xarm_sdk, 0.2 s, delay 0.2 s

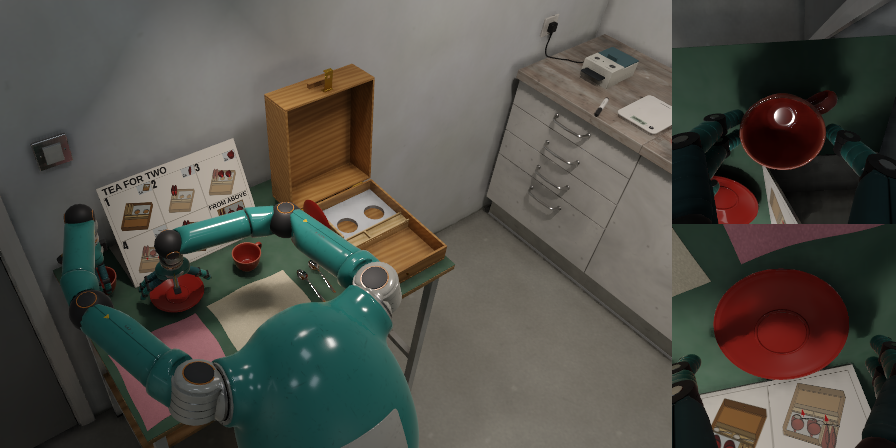R 555 80 45, 25 -6 -97, 25 97 0, 126, tips 0 -91 135, 12 90 136, -12 90 136. L 685 244 57, 1 0 -100, 99 -11 1, 84, tips 0 52 145, 12 -49 147, -12 -49 147. Base. Camera -595 464 1446, 55 -45 -70, -59 -80 5
right.set_servo_cartesian([555.2, 80.2, 44.6, 179.9, 14.8, 165.2])
right.set_gripper_position(850)
right.move_thumb(0.0, -91.5, 134.9)
right.move_index(11.5, 89.7, 136.3)
right.move_middle(-11.5, 89.6, 136.3)
left.set_servo_cartesian([685.0, 243.9, 56.7, 179.6, 0.0, 83.7])
left.set_gripper_position(563)
left.move_thumb(0.0, 52.1, 145.3)
left.move_index(11.5, -48.6, 146.5)
left.move_middle(-11.5, -48.6, 146.6)
base.move(0.0, 0.0, 0.0)

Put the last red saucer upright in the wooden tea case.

right.move_thumb(0.0, -90.7, 134.7)
right.move_index(11.5, 89.7, 136.2)
right.move_middle(-11.5, 89.1, 136.3)
left.set_gripper_position(474)
left.move_thumb(0.0, 44.0, 145.3)
left.move_index(11.5, -38.9, 146.5)
left.move_middle(-11.5, -41.2, 146.6)
base.move(0.2, 0.0, 0.0)
